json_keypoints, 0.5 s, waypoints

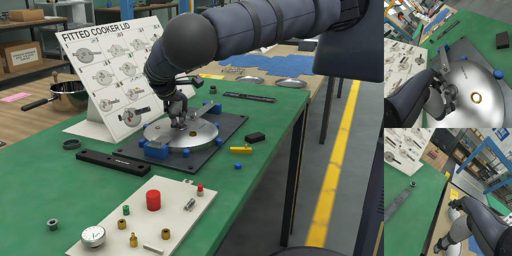R 417 -437 254, 0 0 -100, 100 0 0, 96, tips 15 -12 123, 21 106 124, 4 106 125, -13 107 122, -28 104 102. L 454 240 48, 1 0 -100, -30 96 0, 8, tips 18 -31 107, 18 -63 108, 7 -45 62, -10 -42 56, -22 -42 51. Camera -138 1005 457, 53 -75 -39, -82 -58 -1
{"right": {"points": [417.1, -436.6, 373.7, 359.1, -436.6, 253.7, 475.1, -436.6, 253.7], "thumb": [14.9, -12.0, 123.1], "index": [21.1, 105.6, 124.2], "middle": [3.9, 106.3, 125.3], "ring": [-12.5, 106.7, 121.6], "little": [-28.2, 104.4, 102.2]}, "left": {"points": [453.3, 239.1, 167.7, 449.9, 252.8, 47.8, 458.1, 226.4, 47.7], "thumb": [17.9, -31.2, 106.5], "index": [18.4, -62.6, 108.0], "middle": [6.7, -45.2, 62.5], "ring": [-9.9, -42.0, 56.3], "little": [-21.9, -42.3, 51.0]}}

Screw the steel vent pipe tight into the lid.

{"right": {"points": [417.4, -436.4, 373.5, 359.4, -436.4, 253.5, 475.4, -436.3, 253.4]}, "left": {"points": [451.0, 235.5, 165.5, 457.0, 243.2, 45.5, 444.5, 227.6, 45.5], "thumb": [20.0, -50.6, 95.1], "index": [21.8, -43.2, 96.3], "middle": [6.8, -44.4, 63.0], "ring": [-10.0, -42.2, 56.2], "little": [-21.6, -42.3, 50.8]}}
